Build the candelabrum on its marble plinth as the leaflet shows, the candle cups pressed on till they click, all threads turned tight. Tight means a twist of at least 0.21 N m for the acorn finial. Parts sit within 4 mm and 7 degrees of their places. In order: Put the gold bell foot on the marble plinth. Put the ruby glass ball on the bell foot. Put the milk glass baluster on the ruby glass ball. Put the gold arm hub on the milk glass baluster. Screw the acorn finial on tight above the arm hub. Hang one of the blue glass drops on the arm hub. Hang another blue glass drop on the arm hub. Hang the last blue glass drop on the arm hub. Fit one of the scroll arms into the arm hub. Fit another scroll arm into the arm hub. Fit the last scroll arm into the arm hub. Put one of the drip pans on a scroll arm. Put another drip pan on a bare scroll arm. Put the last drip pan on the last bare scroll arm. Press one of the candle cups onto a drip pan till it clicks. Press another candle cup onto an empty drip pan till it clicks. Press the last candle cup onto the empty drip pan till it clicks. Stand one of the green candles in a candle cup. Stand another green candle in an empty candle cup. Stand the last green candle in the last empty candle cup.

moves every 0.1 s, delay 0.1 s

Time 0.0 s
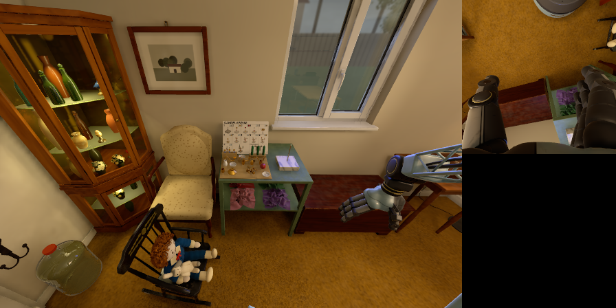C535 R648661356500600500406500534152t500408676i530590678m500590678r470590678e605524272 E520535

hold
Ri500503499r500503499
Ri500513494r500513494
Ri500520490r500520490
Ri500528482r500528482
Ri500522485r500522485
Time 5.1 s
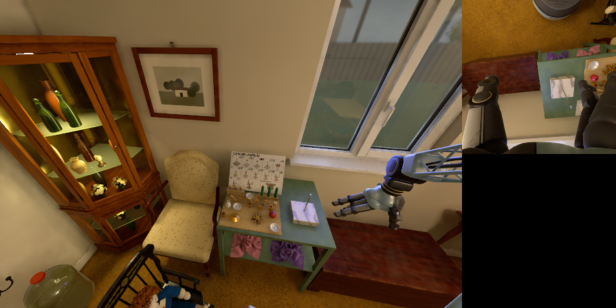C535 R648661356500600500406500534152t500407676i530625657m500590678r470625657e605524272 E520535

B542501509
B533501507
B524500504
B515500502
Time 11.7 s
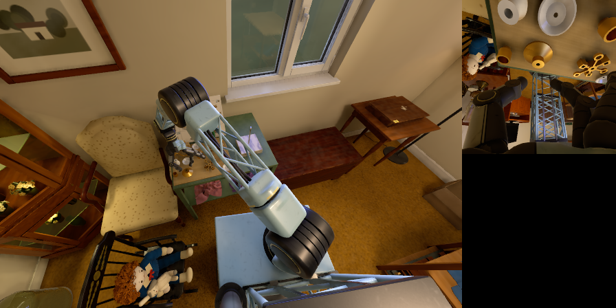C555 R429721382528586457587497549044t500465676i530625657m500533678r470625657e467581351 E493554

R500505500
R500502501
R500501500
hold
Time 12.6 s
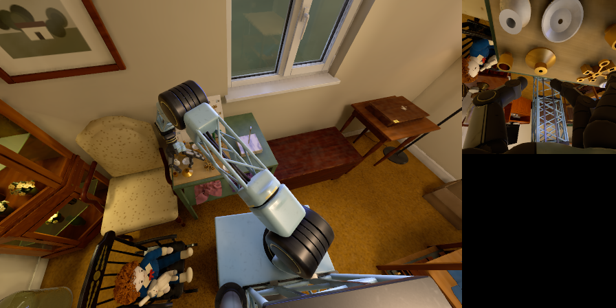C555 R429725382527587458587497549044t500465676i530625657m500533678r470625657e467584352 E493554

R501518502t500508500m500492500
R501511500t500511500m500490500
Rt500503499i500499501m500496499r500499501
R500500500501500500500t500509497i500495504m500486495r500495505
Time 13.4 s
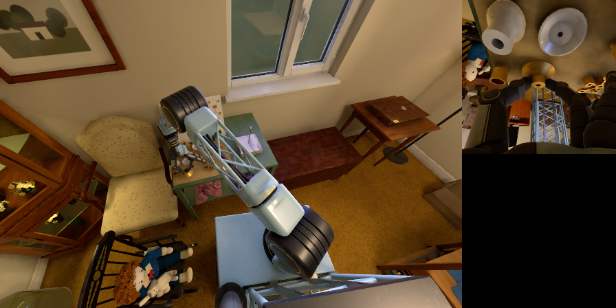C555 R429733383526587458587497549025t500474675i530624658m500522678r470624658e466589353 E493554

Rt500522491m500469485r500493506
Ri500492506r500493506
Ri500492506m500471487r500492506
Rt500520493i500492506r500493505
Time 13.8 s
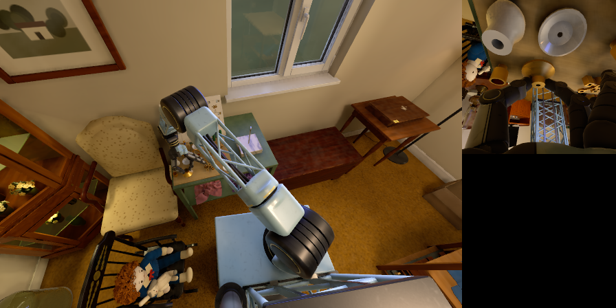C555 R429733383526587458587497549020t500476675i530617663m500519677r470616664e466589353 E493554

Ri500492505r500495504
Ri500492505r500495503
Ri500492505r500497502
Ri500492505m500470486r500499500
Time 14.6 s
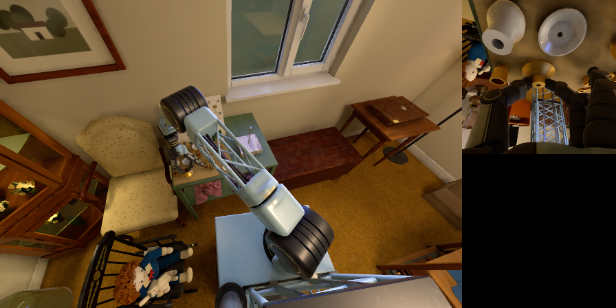C555 R429733383526587458587497549019t500477675i530600675m500519677r470602674e466589353 E493554

hold
hold
R501492500e505494502
R504483501
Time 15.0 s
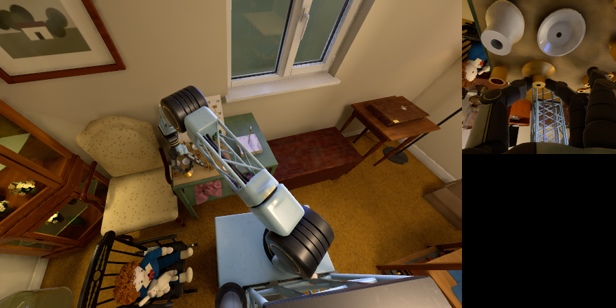C555 R430733383526587458587497549019t500477675i530599675m500519677r470602674e466589353 E493554

R514471507500498500500
R524465513500495500500
R534461519500491500500
R541462522499488500500
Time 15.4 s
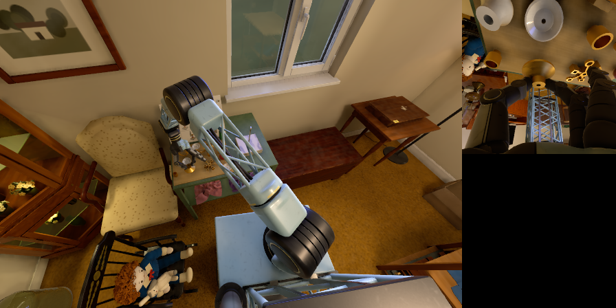C555 R436721387528587460585497553019t500477675i530599675m500519677r470602674e470581353 E493554

R545464524499485499500
R545466524500482499500
R545468523500481499500
R545469523500481499500
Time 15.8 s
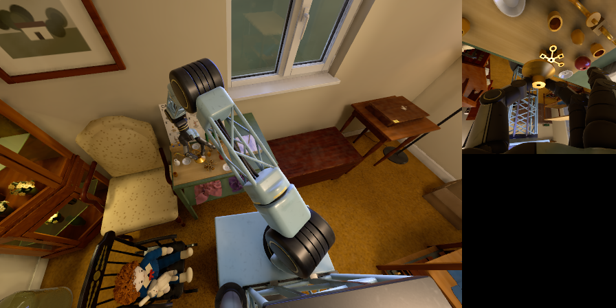C555 R454707396536587466572497570019t500477675i530599675m500519677r470602674e479569352 E493554

R546470524500481499500
R546470525500481499500
R547470524500481499500
R547471524500481499500
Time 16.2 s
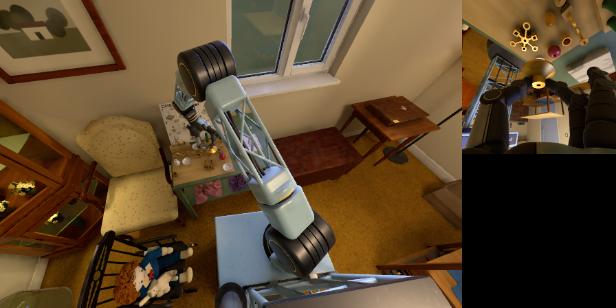C555 R473695406543587477551497586019t500477675i530599675m500519677r470602674e487558350 E493554

R547472524500481499500
R546472524500481499500e527476495
R547473525500481499500e528477494
R548473525500482500500
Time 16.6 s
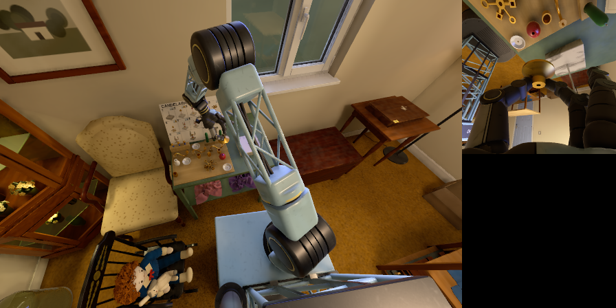C555 R492684416548587489527497596019t500477675i530599675m500519677r470602674e497548348 E493554

R548474524500482500500
R548474524501482500500
R550476526501483499500
R551478526500486499500
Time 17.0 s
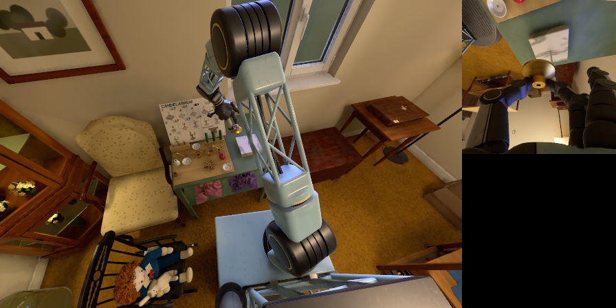C555 R511674426549587502502497600019t500477675i530599675m500519677r470602674e508539345 E493554

R549484526500490500500
R544491523500494500500
R530501516
R515508508
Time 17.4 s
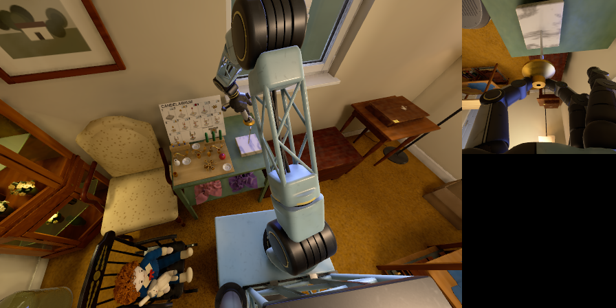C555 R530669436549587508489497599019t500477675i530599675m500519677r470602674e518535344 E493554

R504509502
R501505500
hold
hold
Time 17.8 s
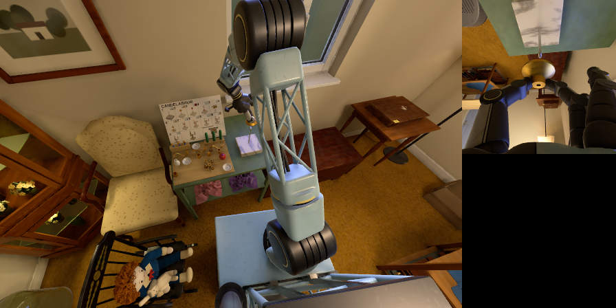C555 R532672437549587508489497599019t500477675i530599675m500519677r470602674e519537346 E493554

R500500500
hold
hold
R501506501
R502513503
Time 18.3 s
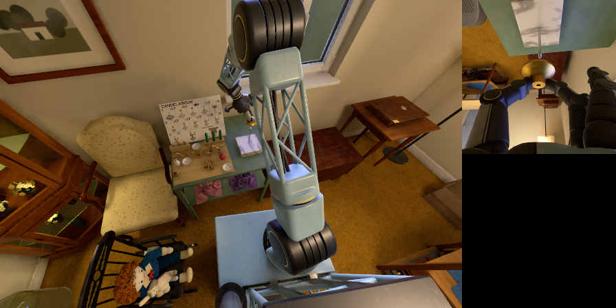C555 R532672438549587508489497599019t500477675i530599675m500519677r470602674e519537346 E493554

R502520503
R501521502
R500519500
R500515500
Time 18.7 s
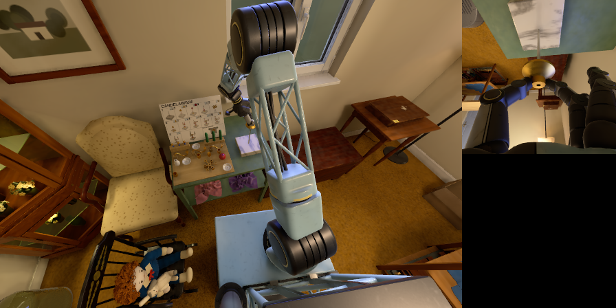C555 R533680438549587508489497599019t500477675i530599675m500519677r470602674e518540350 E493554

R500509500
R500505499
R499504499
R499505499
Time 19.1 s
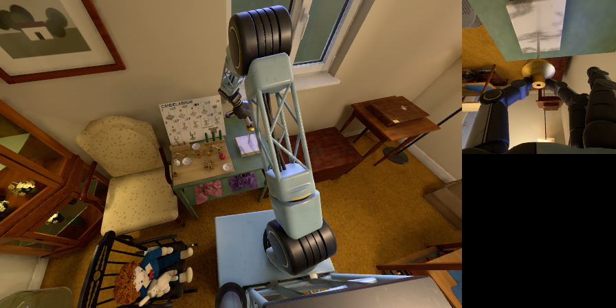C555 R533684439549587508489497599019t500477675i530599675m500519677r470602674e517543352 E493554

hold
hold
R500499500
hold
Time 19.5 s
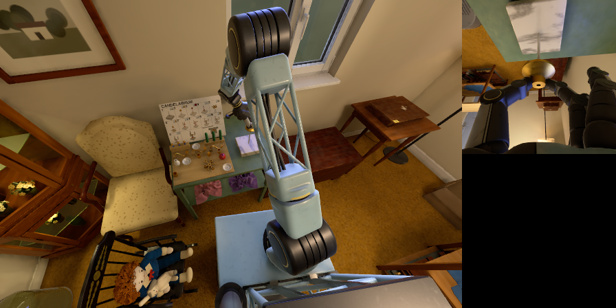C555 R533685438549587508489497599019t500477675i530599675m500519677r470602674e516543353 E493554

hold
R500506500
R500511500
R500510500
hold
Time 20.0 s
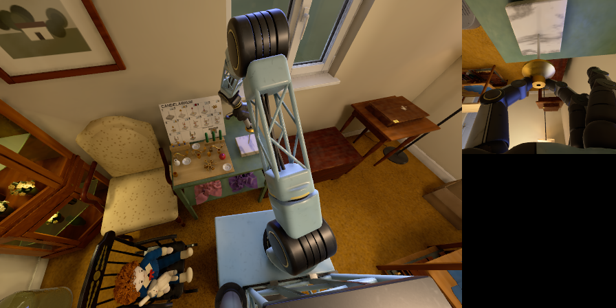C555 R533687439549587508489497599019t500477675i530599675m500519677r470602674e516545354 E493554

hold
hold
R500500500
Rt500520492m500471487
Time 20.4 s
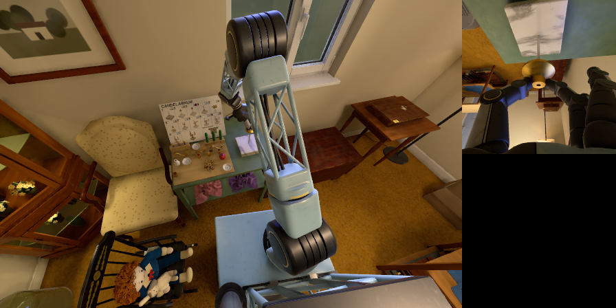C555 R533688438549587508489497599019t500477675i530599675m500519677r470602674e515545354 E493554

R500501500
R500511500
R500523500e497512511
R500533499e495518515
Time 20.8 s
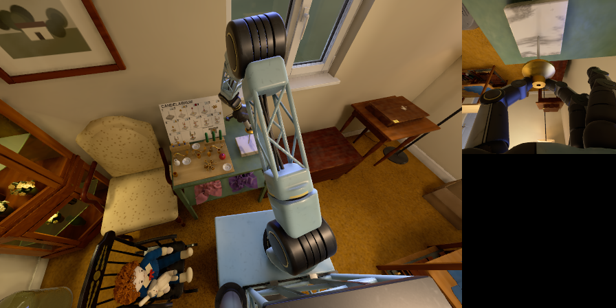C555 R533691439549587508489497599019t500477675i530599675m500520677r470602674e515546355 E493554

R500537500e493521516
R500538500e491523516
R500539500e490524516
R500538500e490525515
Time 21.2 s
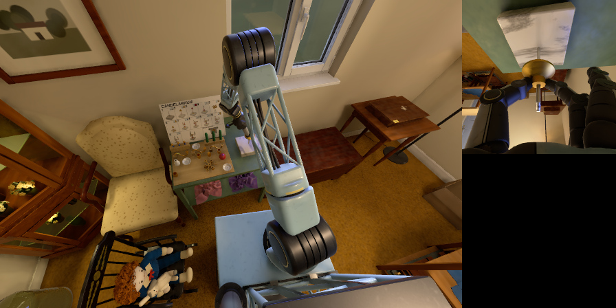C555 R533706438549587507489498599019t500477675i530599675m500520677r470602674e512555361 E493554

R500537499e491525514
R500532500501499500500e492522511
R501526500
R501518499
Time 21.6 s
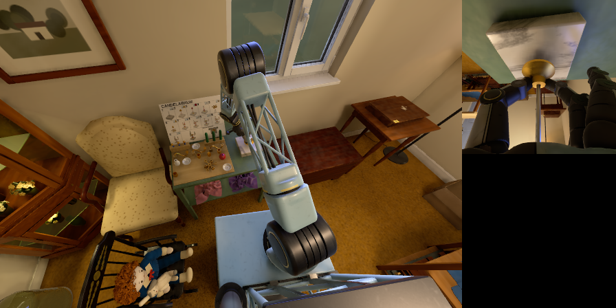C555 R533721438550586508489497599019t500477675i530599675m500520677r470602674e509564367 E493554

R500512499
R500507500
hold
hold
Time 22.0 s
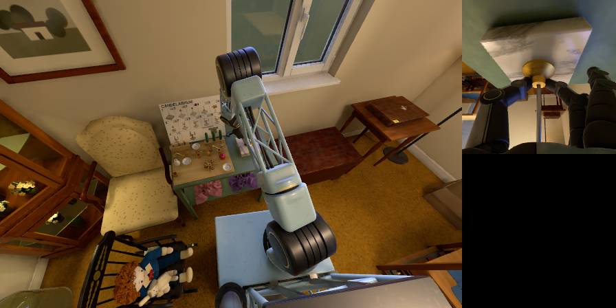C555 R533725439550586509489497599019t500477675i530599675m500519677r470602674e507568369 E493554

R500502500t500515494m500478491r500505497
Rt500505499m500492498r500502499
Rt500499500m500500501r500501500
Rm500501500r500499500
Rt500499500
